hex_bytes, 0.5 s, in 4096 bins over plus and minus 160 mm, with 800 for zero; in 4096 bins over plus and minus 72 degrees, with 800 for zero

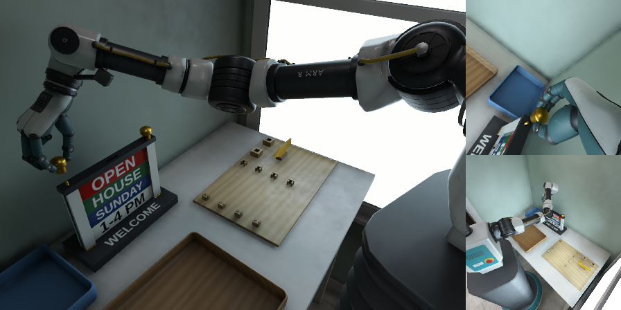R -341 401 526, 1 100 -1, -54 -1 -84, 22, tips 15 28 124, 24 65 125, 6 65 125, -10 43 56, -20 38 54. Base. Camera 698, 2 58 81, 100 -3 0

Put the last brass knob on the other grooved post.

7DE7EA8918037FB7E1EE0800800800800800800800800800800800800800800800800800800
